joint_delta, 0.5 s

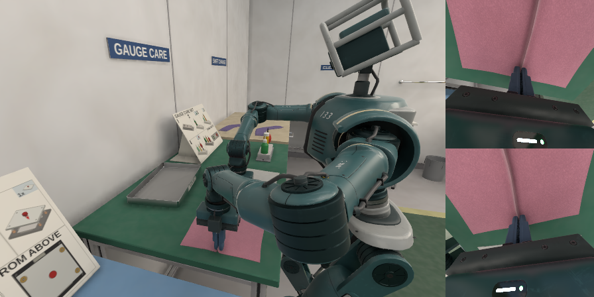R joints 90 4 -105 93 -90 75 -1, 383 58 864, 0 0 -100, 100 1 0, 2. L joints 92 66 -108 118 -97 75 -36, 382 284 864, 0 0 -100, -100 -2 0, 2. Torso joints 378. Base. Camera 227 753 1324, 27 -90 -33, -96 -29 -1

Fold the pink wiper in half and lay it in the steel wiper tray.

R572515569497575573472498 L577507569500594605481498 B500500500
